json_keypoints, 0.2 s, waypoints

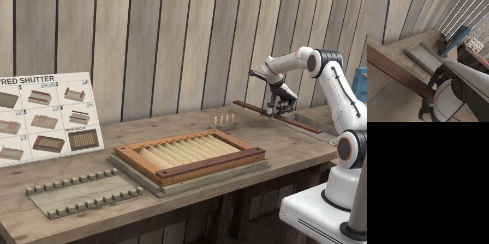R 721 -432 54, 0 0 -100, 7 -100 0, 17, tips 25 40 155, 25 95 155, 9 62 92, -14 58 82, -31 58 74. Base. Camera -585 1319 725, 70 -63 -33, -64 -76 11
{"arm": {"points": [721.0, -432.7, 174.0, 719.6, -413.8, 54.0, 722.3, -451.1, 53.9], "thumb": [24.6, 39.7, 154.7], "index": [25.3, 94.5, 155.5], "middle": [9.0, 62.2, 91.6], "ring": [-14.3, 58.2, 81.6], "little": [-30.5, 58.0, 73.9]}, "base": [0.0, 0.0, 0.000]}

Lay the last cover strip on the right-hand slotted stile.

{"arm": {"points": [720.1, -389.4, 203.8, 718.0, -378.1, 83.8, 721.7, -400.1, 83.8], "thumb": [26.4, 62.2, 144.6], "index": [28.2, 73.9, 145.9], "middle": [9.0, 64.2, 89.6], "ring": [-14.3, 60.2, 79.6], "little": [-30.5, 59.0, 71.9]}, "base": [0.0, 0.1, 0.000]}
